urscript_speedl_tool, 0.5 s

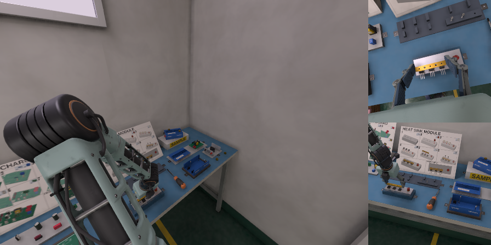R -219 645 479, -31 89 34, 74 0 68, 91. Base. Camera 1568, 0 42 91, 100 0 0

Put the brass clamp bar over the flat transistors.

speedl(in_tool([-0.001, -0.001, 0.002, -0.01, 0.00, 0.02]), a=5)
rq_move(104)
set_base([0.000, 0.000, 0.000])
